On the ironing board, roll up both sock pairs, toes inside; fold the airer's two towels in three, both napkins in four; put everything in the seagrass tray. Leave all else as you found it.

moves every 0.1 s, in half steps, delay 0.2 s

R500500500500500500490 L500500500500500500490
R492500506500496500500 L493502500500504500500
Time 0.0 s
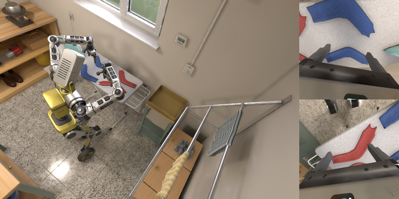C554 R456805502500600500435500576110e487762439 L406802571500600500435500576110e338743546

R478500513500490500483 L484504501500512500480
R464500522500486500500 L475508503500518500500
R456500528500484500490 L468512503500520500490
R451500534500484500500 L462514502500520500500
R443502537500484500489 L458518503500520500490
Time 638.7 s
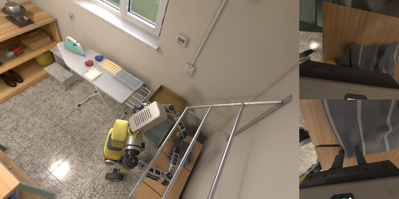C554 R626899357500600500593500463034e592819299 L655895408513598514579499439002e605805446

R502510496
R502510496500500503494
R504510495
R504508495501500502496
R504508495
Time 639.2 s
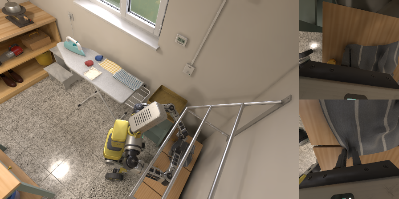C554 R627899357500600500593500463017e592819299 L655895409513598514579499439002e605805446

R504508495501500502494
R507508495498500501494
R507506495
R505506497
R502504496
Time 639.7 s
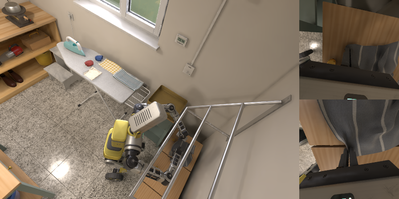C554 R629899356500600500593500463006e592819299 L655895409513598514579499439002e605805446

R500502497
hold
R500500500
R500500500500500500495
hold
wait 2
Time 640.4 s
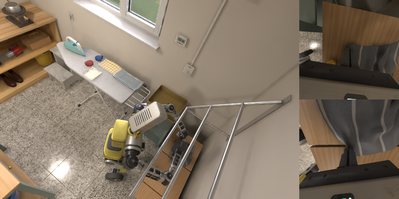C554 R629899356500600500593500464004e592819299 L655895408513598514579499439002e605805446

hold
hold
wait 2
L501502502
L499510506500498503500
L496516508499498506520
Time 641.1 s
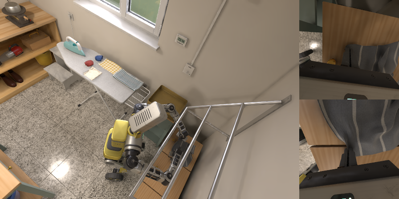C554 R629899356500600500593500464002e592819299 L655895409513598514579499439002e605805446

L495514506
L496506505498500501540
L496498505498500501532
L493496505497500502500
hold
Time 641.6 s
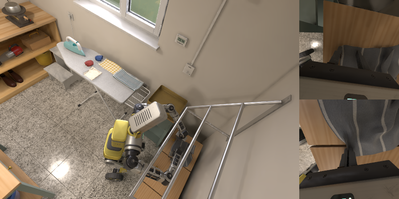C554 R629899356500600500593500464002e592819299 L654897410510599514580500440054e604807447

hold
hold
L495502496498498501500
L490506492497496502500
L491514494
L497518500
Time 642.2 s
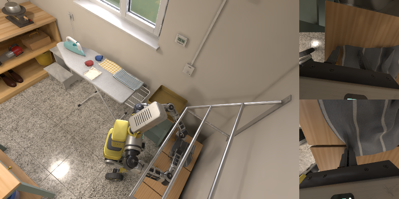C554 R629899356500600500593500464002e592819299 L653897410509599512580500440054e604807449

L500516500
L498514501501500502497
L500514500
L500516500501500502494
L502514499
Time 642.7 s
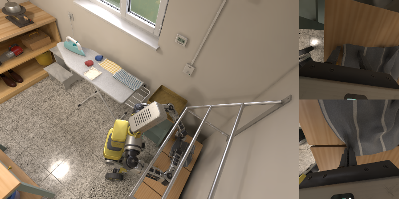C554 R629899356500600500593500464002e592819299 L652899409509599510581499441051e604808448

L500514500502502503495
L502514499
L502514499502500503495
L503514498
L502516499
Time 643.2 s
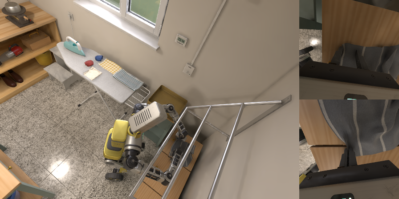C554 R629899356500600500593500464002e592819299 L653899409509599510580499441039e604809447

hold
hold
hold
L500516500500500503496
L502514499496500505492
L500514500496500508500
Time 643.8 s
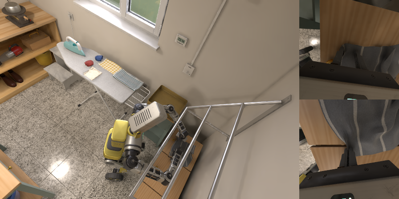C554 R629899356500600500593500464002e592819299 L654899408508599510581499441033e604809446

L500514500496500508494
L500514497496500505500
L500514497498500504500
L499514498498500504500
hold
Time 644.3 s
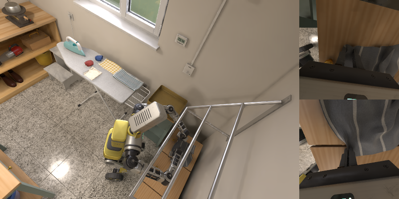C554 R629899356500600500593500464002e592819299 L655899407505600506581499441021e604811446

L498514501
hold
L498512501501502502496
L500512500
L502512499503500500494
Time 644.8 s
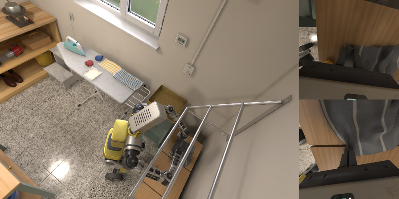C554 R629899356500600500593500464002e592819299 L655899407504600504581499441020e604811446

hold
L500512497501500502495
L502512496
L502510496501500502497
L503510498
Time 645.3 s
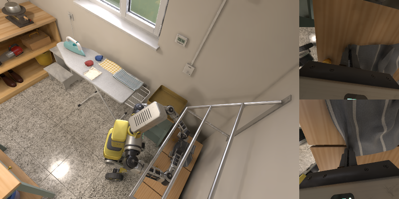C554 R629899356500600500593500464002e592819299 L656899406504600504581500441007e604811444

hold
L500508500
L498506501500500500497
hold
hold
